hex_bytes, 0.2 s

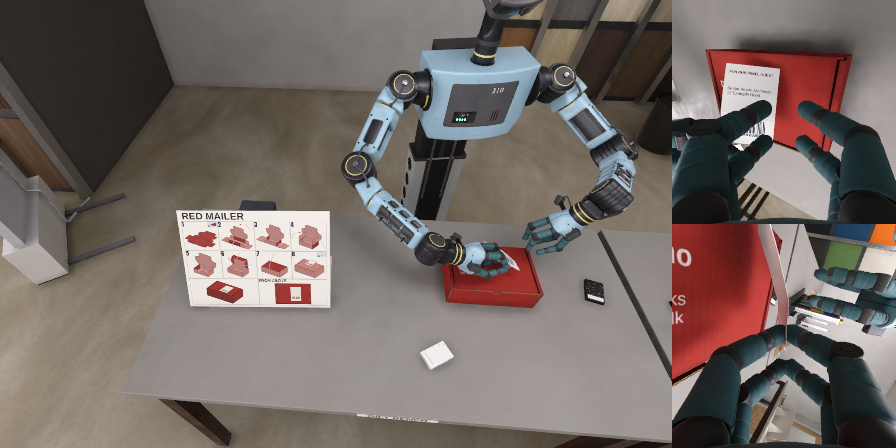R 446 830 576, 94 33 2, 32 -92 22, 0, tips 19 -3 130, 19 6 131, -19 6 130, -19 -3 131. L 550 817 632, -47 88 4, 88 47 -6, 22, tips 19 19 131, 19 -18 131, -19 -19 131, -19 19 131. Base. Camera 986, -1 75 66, 100 1 0

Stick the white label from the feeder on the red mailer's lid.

7FE7C58356A07F77F5FFF800800800800800800800800800800800800828796872800800800CEF800800800800800800800800800800800800800800800
